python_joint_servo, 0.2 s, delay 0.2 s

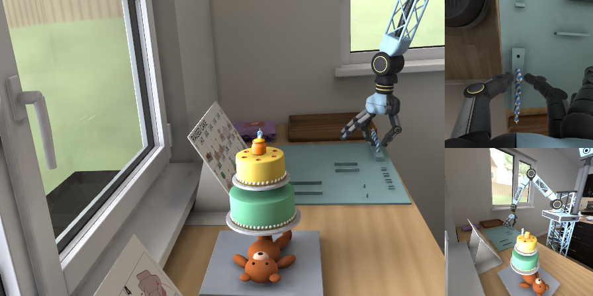R joints 26 42 5 117 1 17 -45, 611 -210 850, 9 3 -100, 93 35 9, 20, tips 0 -22 176, 30 124 157, 0 20 178, -30 124 157. Torso joints 557. Camera 235 1447 1398, 51 -81 -31, -86 -51 -9
arm.servo_j([0.462, 0.731, 0.085, 2.046, 0.015, 0.297, -0.777])
arm.gripper.move(0.020)
arm.move_thumb(0.000, -0.022, 0.176)
arm.move_index(0.030, 0.124, 0.157)
arm.move_middle(0.000, 0.020, 0.178)
arm.move_ring(-0.030, 0.124, 0.157)
torso.move(0.557)

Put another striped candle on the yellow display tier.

arm.servo_j([0.465, 0.735, 0.086, 2.049, 0.014, 0.288, -0.779])
